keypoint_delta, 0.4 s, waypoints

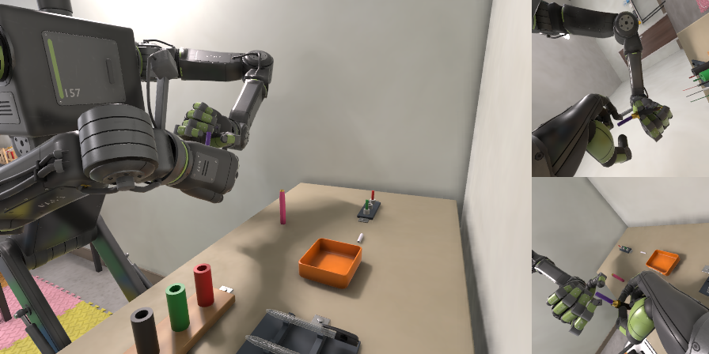R -105 116 498, -30 26 92, 92 33 21, 0, tips 12 36 105, 19 55 108, 6 45 63, -10 43 56, -22 41 51. L -89 66 503, 45 -7 -89, 86 30 41, 17, tips 16 -24 106, 17 -70 107, 6 -44 74, -10 -40 66, -22 -39 60. Base. Camera 1087, -1 27 96, 100 4 0

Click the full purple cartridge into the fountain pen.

R503501501493491499493490501t505515491i504484488m500499500r500500500l501499500 L507494502489503493478503494t500500500i500500500m500500500r500500500l500499500 B500500500
